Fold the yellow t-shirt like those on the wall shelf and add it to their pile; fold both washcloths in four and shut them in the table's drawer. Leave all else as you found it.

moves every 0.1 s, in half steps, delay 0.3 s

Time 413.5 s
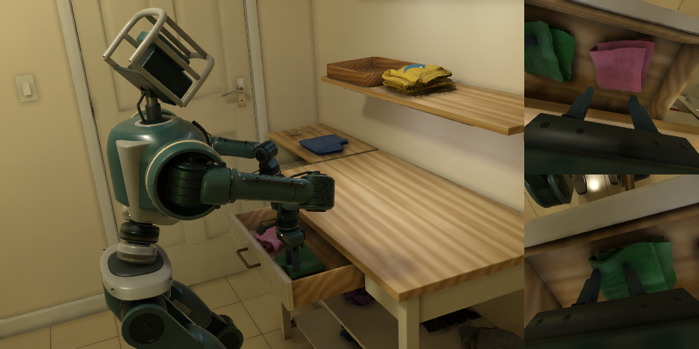C519 R505704621503600501466500594039e521618555 L497681674510599504466500594062e426624711

R495502511
R495502511
R498502511
R498502511
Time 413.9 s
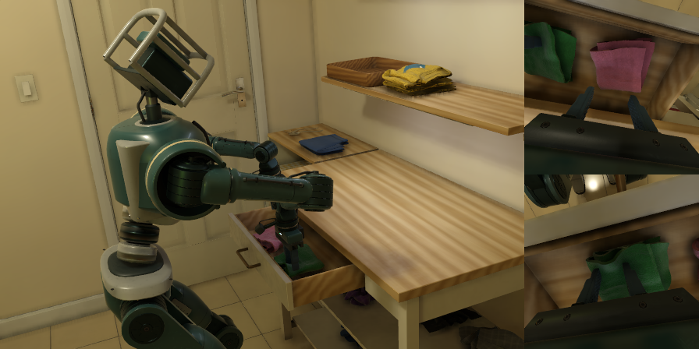C519 R504704623503600502466500594039e521619556 L497681674510599504466500594062e426624711

R497502508
R497502505
hold
hold
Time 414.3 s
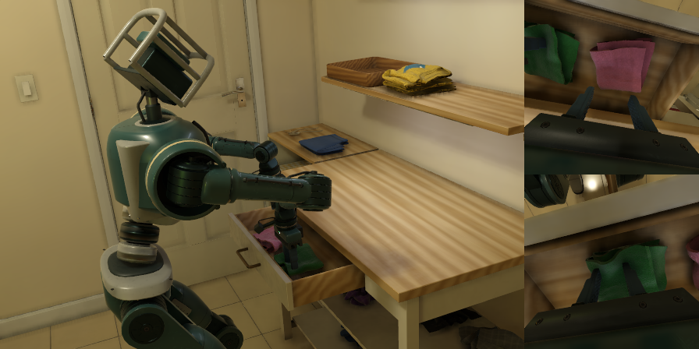C519 R503704626503600502466499594039e520619558 L497681674510599504466500594062e426624711

hold
R500492500
R500480500
R499464502498500499500
R495452504497500501497
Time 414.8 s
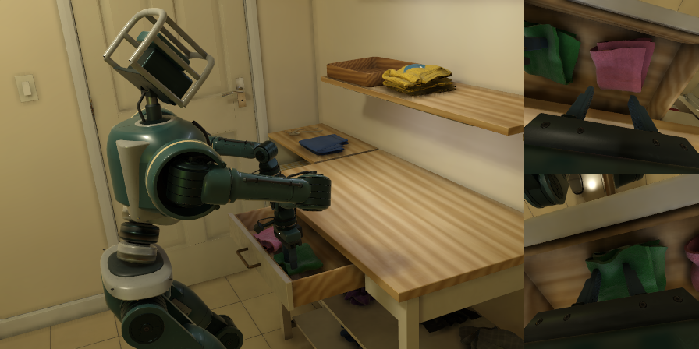C519 R503704626503600502466499594039e519619559 L497681674510599504466500594062e426624711

R490444508
R486442507499500502500e507466504
R477444509499500504500e504466508
R470450509499500504497
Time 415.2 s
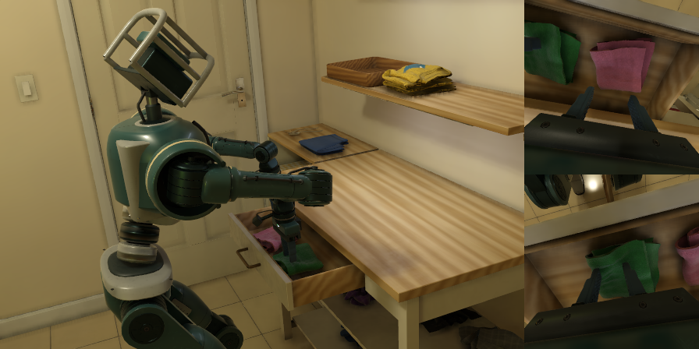C519 R502697626503600501466500594037e521616559 L497681674510599504466500594062e426624711

R464460510
R460472509499500502500
R453480509
R449486507499500502497
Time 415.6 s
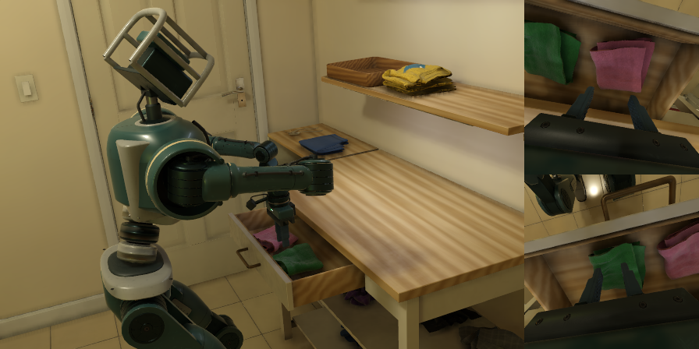C519 R497684628501600501466500594033e522609560 L497681674510599504466500594062e426623711

R459492504
R472496503
R486500503
hold
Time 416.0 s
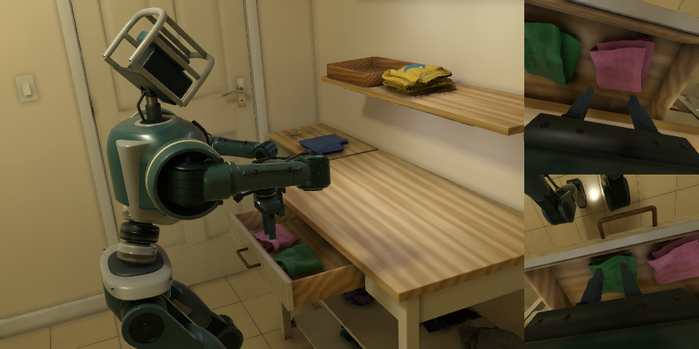C519 R487680630500600500466500594030e520608564 L497681674510599504466500594062e426623711

hold
R501500498
R500500500
R494500501 L497494501
